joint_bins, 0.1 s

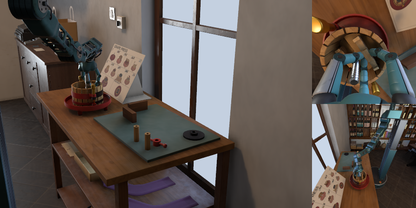R joints -57 45 48 37 -73 100, 355 525 128, 12 11 -99, 62 -78 -1, 11, tips 0 -9 148, 19 11 153, -8 5 148. Torso joints 719. Base. Camera 67 -1293 678, 32 88 -34, 94 -34 0

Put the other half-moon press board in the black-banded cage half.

127 127 125 128 133 125 0 128 128 128 128 128 128 128 128 128 128 128 128 128
